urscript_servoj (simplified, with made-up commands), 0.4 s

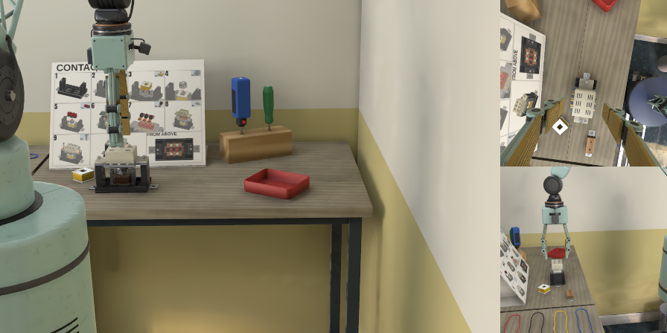R joints 57 38 115 0 28 -98, 404 -582 146, 0 0 -100, -65 76 0, 90. Torso joints 167. Base. Camera -1022 542 637, 63 -71 -31, -75 -66 -2
servoj([0.9990, 0.6613, 1.9988, -0.0001, 0.4819, -1.7103])
rq_move(125)
set_torso([0.167])
set_base([0.000, 0.000, 0.0000])

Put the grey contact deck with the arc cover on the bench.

servoj([1.0015, 0.7135, 2.0069, 0.0027, 0.4223, -1.7154])
set_base([0.000, 0.000, 0.0001])
